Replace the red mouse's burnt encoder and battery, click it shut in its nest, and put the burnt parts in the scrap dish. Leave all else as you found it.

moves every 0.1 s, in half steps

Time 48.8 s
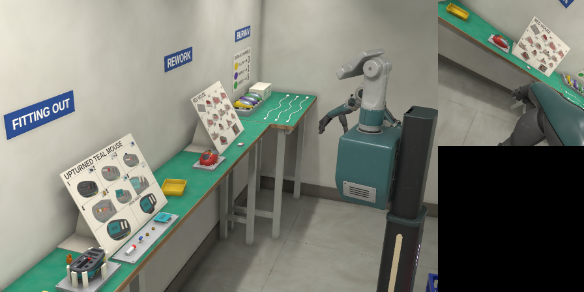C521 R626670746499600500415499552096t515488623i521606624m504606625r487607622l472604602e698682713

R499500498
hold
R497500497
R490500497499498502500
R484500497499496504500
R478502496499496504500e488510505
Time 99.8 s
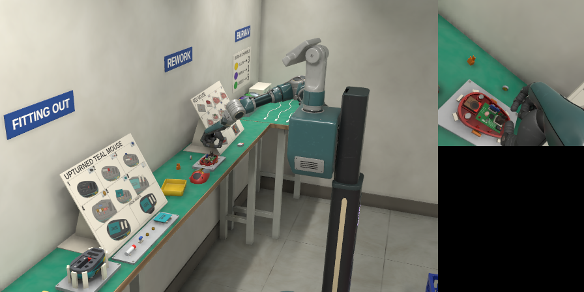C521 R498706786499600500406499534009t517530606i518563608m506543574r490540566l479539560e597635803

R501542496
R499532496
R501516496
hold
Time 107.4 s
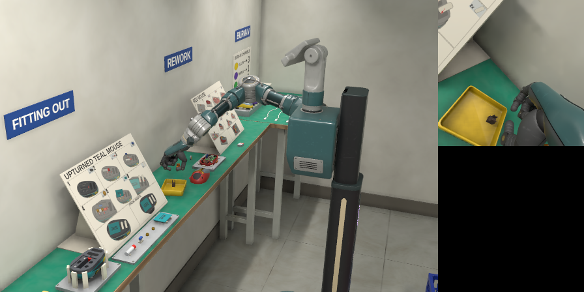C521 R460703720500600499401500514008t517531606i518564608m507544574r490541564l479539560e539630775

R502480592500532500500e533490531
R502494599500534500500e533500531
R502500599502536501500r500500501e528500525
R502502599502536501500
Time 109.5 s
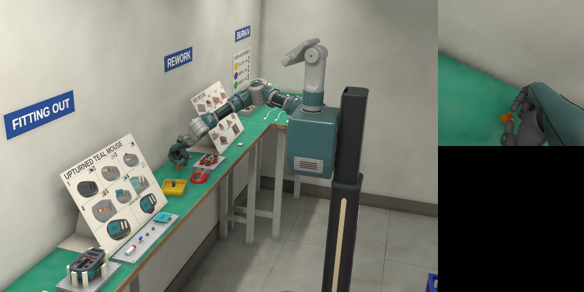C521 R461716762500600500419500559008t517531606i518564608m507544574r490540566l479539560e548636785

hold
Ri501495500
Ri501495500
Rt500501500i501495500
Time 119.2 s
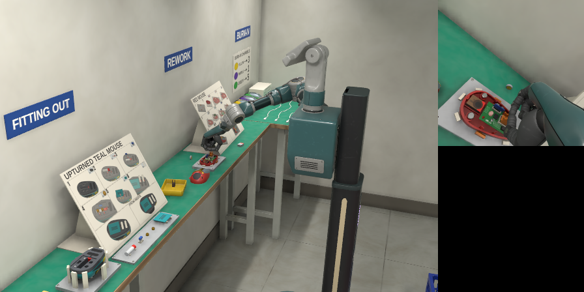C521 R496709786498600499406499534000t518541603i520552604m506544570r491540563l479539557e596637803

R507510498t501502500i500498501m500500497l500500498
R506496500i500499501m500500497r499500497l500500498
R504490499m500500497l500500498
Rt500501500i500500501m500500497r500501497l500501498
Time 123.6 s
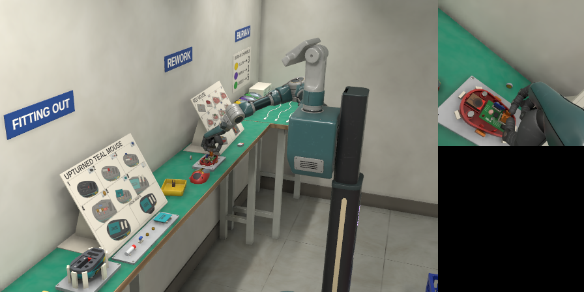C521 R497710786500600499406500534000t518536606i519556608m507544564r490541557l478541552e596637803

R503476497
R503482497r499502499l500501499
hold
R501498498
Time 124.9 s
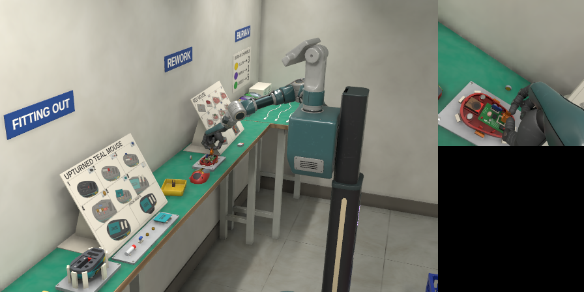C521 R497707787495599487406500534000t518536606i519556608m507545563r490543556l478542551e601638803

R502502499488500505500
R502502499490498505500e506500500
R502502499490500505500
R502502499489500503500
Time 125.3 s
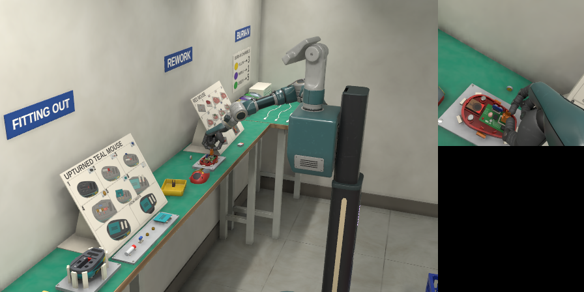C521 R497708786492597479406500534000t518536606i519556608m507545563r490543556l478542551e603638803

R502502499489500503500
R502500501
hold
R501498496
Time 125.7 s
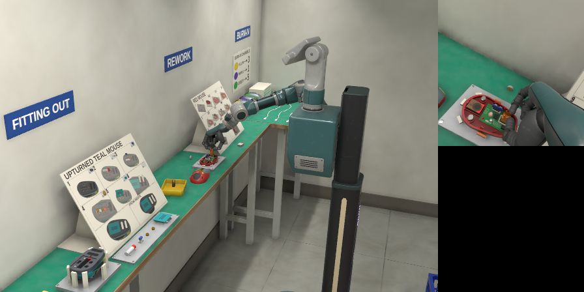C521 R497708787491596475406500534000t518536606i519556608m507545563r490543556l478542551e604639803

hold
hold
R501504496
R499510496
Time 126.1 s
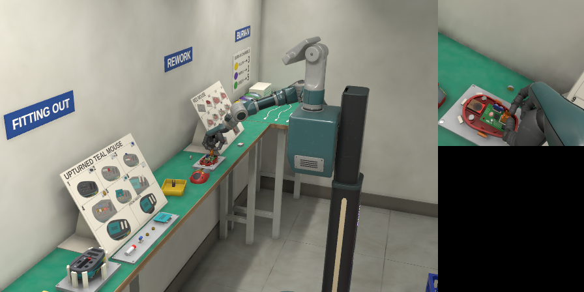C521 R497709786491596475406500534000t518536606i519556608m507545563r490543556l478542551e603639803

R499514498t502506497i501494496
R501512498
hold
hold
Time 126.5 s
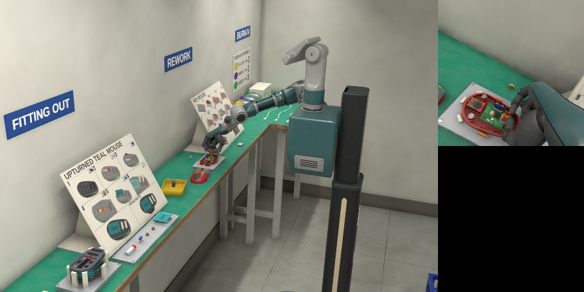C521 R497711787491596475406500534000t518535606i520556608m507545563r490543556l478542551e603639803

hold
Rt501503499i500497499
Rt500499500i500499500
Ri500501500
Rt500498500i500502500
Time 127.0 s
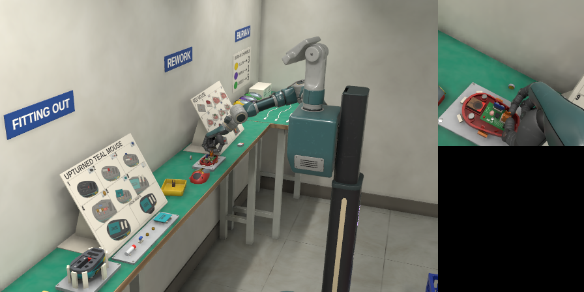C521 R497711787491596475406500534001t518535606i520556608m507545563r490543556l478542551e603639803

R501500496t500497501i500503500
Rt500496501i500503500
Rt500497500i500503500
Rt500499500i499504500m500499505r500499502l500499501
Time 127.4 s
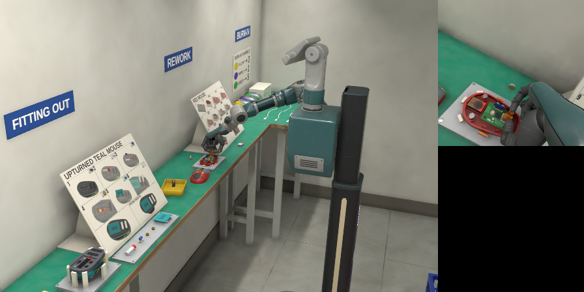C521 R497711786491596475406500534007t518531607i520560608m507545563r490543556l478542551e603639803

Rm500498507r500498506l501498505
Ri499502500m500499507r500499504l500498504
R501496496502500499500i499500500m500500506r500497504l501499506
R501490496509500497500i499500500r500498504
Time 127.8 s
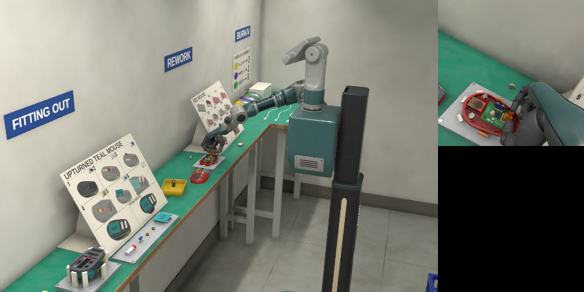C521 R497711786491597476406500534008t518531607i518563608m507543571r490541561l478540556e602639803

R499486496514500496500t499500500l501500504
R499488496516500494500m500500501
R500492494516500494500r500500502
R500492494516500494500r500501502
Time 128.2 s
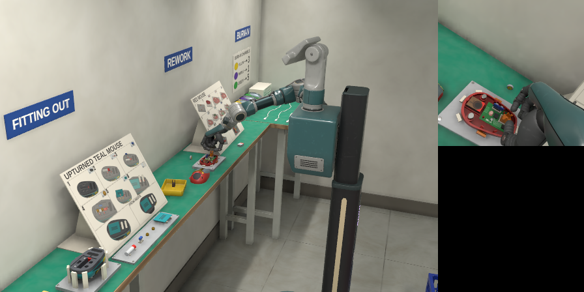C521 R497709786495599486406500534008t517531607i518563608m507543574r490539565l479539559e600638803

R500494494516500494500
R500496494516500494500
R500496494514500496500e484488497
hold
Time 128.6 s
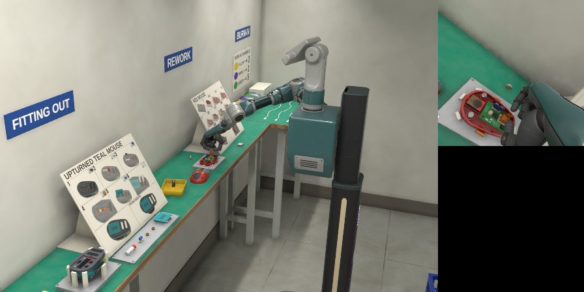C521 R497708786499600497406500534008t517531607i518563608m507543574r490540566l479540560e597636803

hold
hold
hold
Rt500505500i500495500
hold
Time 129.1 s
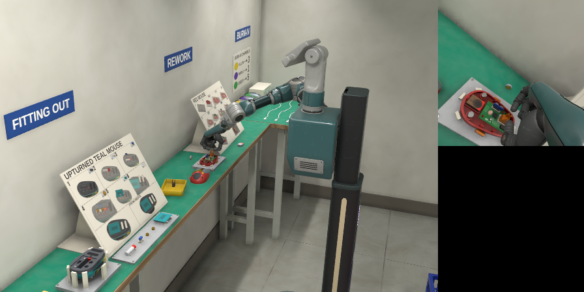C521 R497708786499600498406500534006t517532607i518562608m507543574r490540566l479540560e597636803

Ri500495500
Ri500497500
Rt500501500
Rt500502500
Rt500499499i500498499
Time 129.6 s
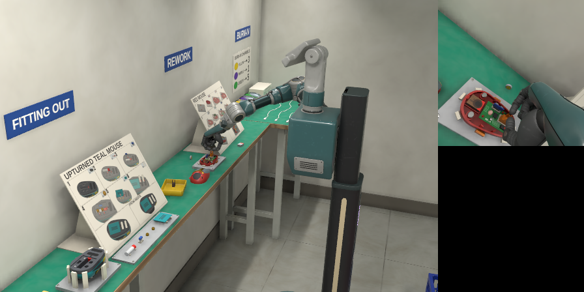C521 R497708786499600498406500534000t517536607i518557608m507543574r490540566l479540560e597636803

Rt501504497i501494497m500501499r500500498l500500498
R501502498t500499500i500499500m500501501r501500500l500499500
R502508501502502501500t501504499i501497499m500500499r500500499l500500499
R502510501t500500501i500503501m500500501r500500501l500500501
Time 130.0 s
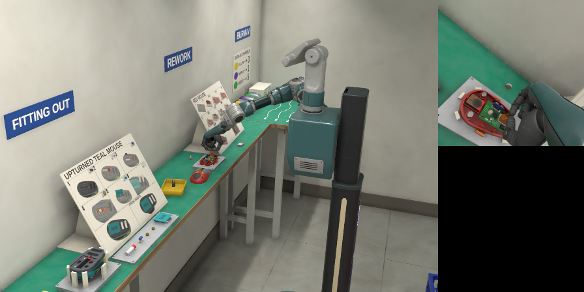C521 R497709786499600499406500534000t518538606i519554607m507544574r491540565l479539559e597636803

R501510498501500498500t500500501i499502501
R501514496i499503502
R503518497t500498502i499503503
R504520499i499503503
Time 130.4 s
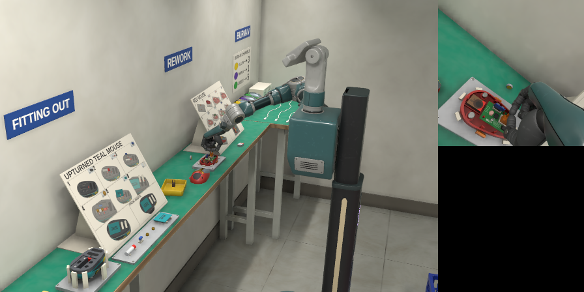C521 R497710786499600499406499534000t517540604i519555606m507544574r490540566l478539560e596636803

Rt500497503i499504503
Rt500497504
Rt500496504i499505504
hold
Rt500495505i498505505
R504510499
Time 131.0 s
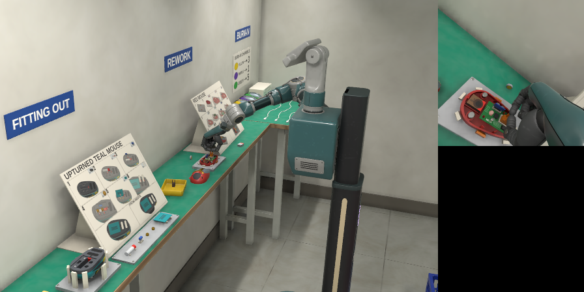C521 R497709786499600499406499534000t517540605i519555606m507544574r490540566l478539560e596636803

R504496499t500494505i498506505
R504492499
R504494499t500496503i499503502
Rt500497502i501497498
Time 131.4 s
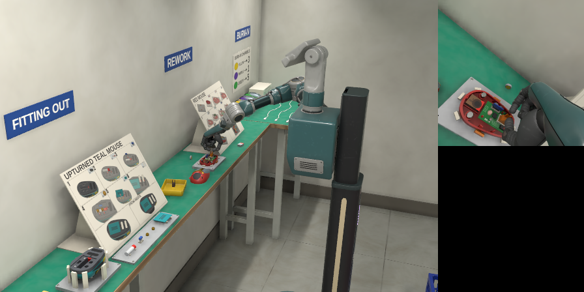C521 R497708786500600499406501534002t518535609i518560611m507544574r490540566l478539560e596636803

Rt500499500i501496497
Rt500503497
Rt500499497i500504499
Rt500496498i499506499
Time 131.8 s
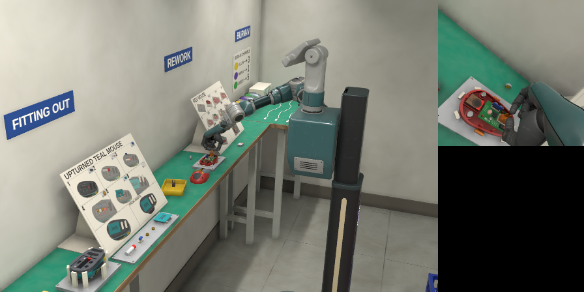C521 R497708786500600499406500534002t518534607i518559608m507544574r490540566l478539560e597636803

hold
hold
hold
hold
R501504498
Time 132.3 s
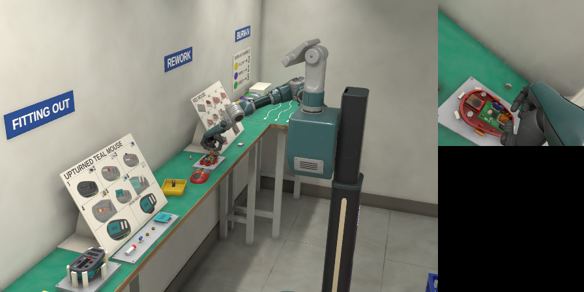C521 R497708786500600499406500534007t518531607i518563607m507544574r490540566l478539560e597636803

R499514496
R501516496501500502500
hold
hold
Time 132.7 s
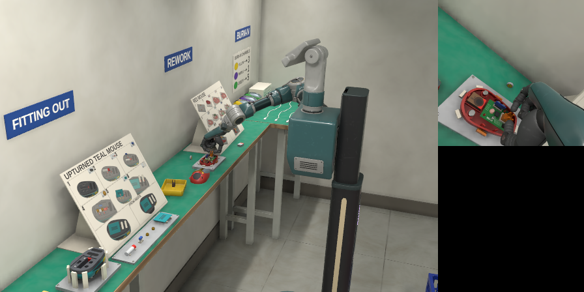C521 R497711786499600499406499534007t518531607i518563607m507544574r490540566l478539560e596637803

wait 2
Rt500505500i501496501
hold
Ri501495500
Rt500502500i500494500
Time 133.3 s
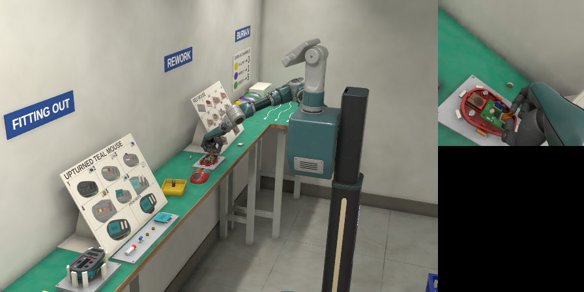C521 R497711786499600499406499534001t518535607i519559608m507544574r490540566l478539560e596637803

Rt500497499i500499499
Rt500500498i500498498m500500499r500500499l501500499
R501500496t501503497i501496496m500500497r500500497l501500497
Rt500505498i501494497
Rm500500497r500500497l501500497
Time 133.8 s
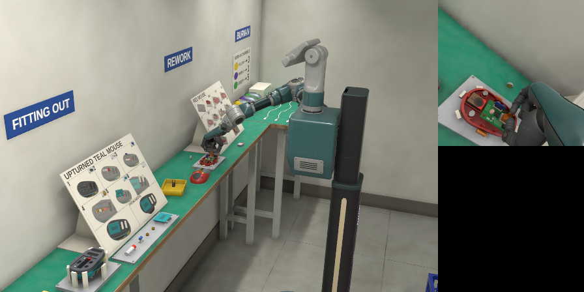C521 R497711786499600499406499534000t518535605i519557607m507544572r490540563l479539557e596637803

Rt500504498i501493497m500500497r500500497
Rt500505498m500500497r500500497l500500498
Rm500500497r500500497l500500498
R501498498m500500497r500500497l500500498
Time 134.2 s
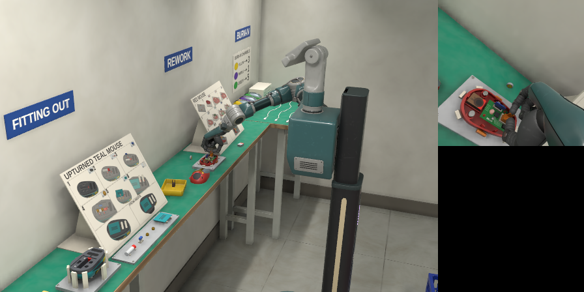C521 R497711786499600499406499534000t518535605i518557608m507544568r490540560l479539554e596637803

R501494498499500498500
Rm500500497r500501498l500501498
R501494498
hold
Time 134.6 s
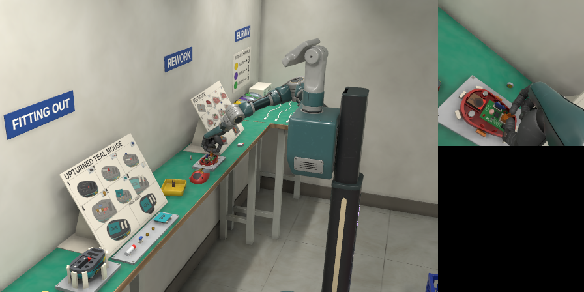C521 R497710786500600499406501534000t517535606i518557608m507544564r491540557l479540552e596637803

Rm500501498r499501499l500501499
hold
Rt501503499i501497499m500501500
Rt500500499i500500501m500499501r501499501l500499501
Rt500499500i500501500
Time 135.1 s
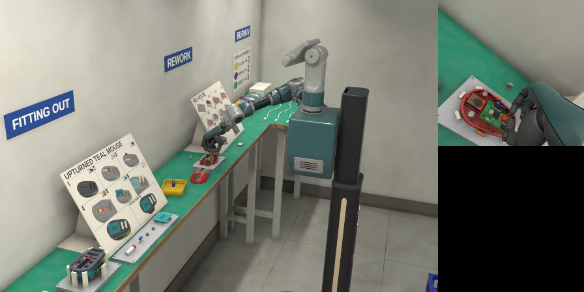C521 R497710786500600499406500534001t518535606i519557609m507545563r490541557l478541551e596637803

Rt500498500i500502500
Rt500497500i500503499
Ri499504499m500500501r500500501
Rm500500505r499499502l501499504
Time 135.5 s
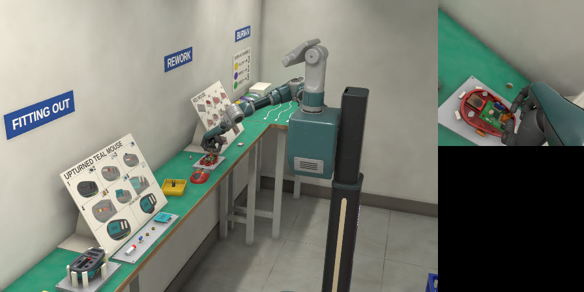C521 R497710786500600499406500534005t517532606i518560608m507544564r491540558l478540552e596637803

Rt500500501m500500506r499501505l500499503
R494484498m499500506r499500504
R483458501m499500505l500500502
R460450507502500501500m500500502r500500502
